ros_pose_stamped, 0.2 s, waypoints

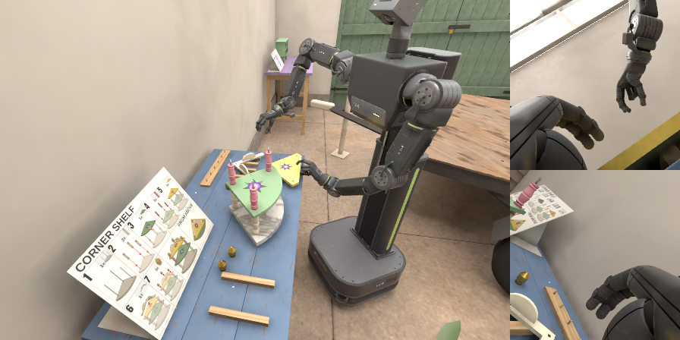R 420 -381 177, 48 13 -87, 84 23 50, 43, tips 13 11 105, 20 67 105, 5 67 106, -9 34 55, -18 33 50. L 302 -181 38, 69 -70 -21, -14 15 -98, 40, tips 13 -13 104, 20 -65 105, 5 -66 105, -9 -34 56, -18 -33 50. Base. Camera 814 753 729, -24 -80 -55, -95 31 -4
right_pose: {position: {x: 0.4204, y: -0.3808, z: 0.1770}, orientation: {x: 0.587, y: 0.767, z: 0.205, w: 0.158}}
right_gripper: {position: 0.0428}
right_thumb: {thumb_x: 0.0127, thumb_y: 0.0113, thumb_z: 0.1049}
right_index: {index_x: 0.0204, index_y: 0.0665, index_z: 0.1051}
right_middle: {middle_x: 0.0050, middle_y: 0.0668, middle_z: 0.1055}
right_ring: {ring_x: -0.0087, ring_y: 0.0339, ring_z: 0.0553}
right_little: {little_x: -0.0178, little_y: 0.0327, little_z: 0.0498}
left_pose: {position: {x: 0.3016, y: -0.1806, z: 0.0375}, orientation: {x: -0.294, y: 0.719, z: -0.583, w: 0.238}}
left_gripper: {position: 0.0398}
left_thumb: {thumb_x: 0.0125, thumb_y: -0.0133, thumb_z: 0.1041}
left_index: {index_x: 0.0200, index_y: -0.0653, index_z: 0.1051}
left_middle: {middle_x: 0.0053, middle_y: -0.0659, middle_z: 0.1048}
left_ring: {ring_x: -0.0086, ring_y: -0.0337, ring_z: 0.0558}
left_little: {little_x: -0.0177, little_y: -0.0332, little_z: 0.0498}
base: {forward: 0.0000, left: 0.0000, turn_left: 0.000}

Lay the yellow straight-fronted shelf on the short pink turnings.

right_pose: {position: {x: 0.4203, y: -0.3809, z: 0.1770}, orientation: {x: 0.587, y: 0.767, z: 0.205, w: 0.158}}
right_thumb: {thumb_x: 0.0128, thumb_y: 0.0109, thumb_z: 0.1050}
right_middle: {middle_x: 0.0050, middle_y: 0.0665, middle_z: 0.1055}
right_little: {little_x: -0.0174, little_y: 0.0328, little_z: 0.0499}
left_pose: {position: {x: 0.3167, y: -0.1955, z: 0.0378}, orientation: {x: -0.294, y: 0.720, z: -0.582, w: 0.238}}
left_gripper: {position: 0.0401}
left_thumb: {thumb_x: 0.0126, thumb_y: -0.0129, thumb_z: 0.1041}
left_index: {index_x: 0.0200, index_y: -0.0655, index_z: 0.1052}
left_ring: {ring_x: -0.0088, ring_y: -0.0342, ring_z: 0.0556}
left_little: {little_x: -0.0174, little_y: -0.0332, little_z: 0.0499}
